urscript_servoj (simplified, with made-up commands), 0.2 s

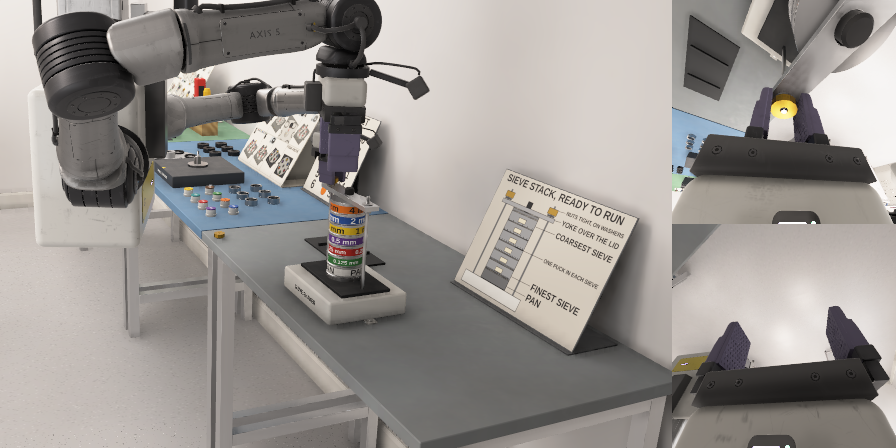R joints -1 122 18 100 125 -98 18, 386 -470 483, 0 0 -100, 0 -100 0, 94. L joints 88 54 -78 114 93 -100 15, 472 254 267, 0 0 -100, -71 -70 0, 29. Torso joints 347. Base. Camera 245 -1536 721, 13 95 -30, 99 -12 5
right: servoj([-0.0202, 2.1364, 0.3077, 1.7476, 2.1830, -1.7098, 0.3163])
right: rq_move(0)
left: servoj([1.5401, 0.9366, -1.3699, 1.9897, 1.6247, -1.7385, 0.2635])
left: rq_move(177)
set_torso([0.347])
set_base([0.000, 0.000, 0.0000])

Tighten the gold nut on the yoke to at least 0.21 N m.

right: servoj([-0.0202, 2.1348, 0.3065, 1.7498, 2.1811, -1.7079, 0.3171])
left: servoj([1.5303, 0.9331, -1.3606, 1.9876, 1.6199, -1.7416, -0.1721])
left: rq_move(214)
set_torso([0.348])
set_base([0.000, 0.000, 0.0001])
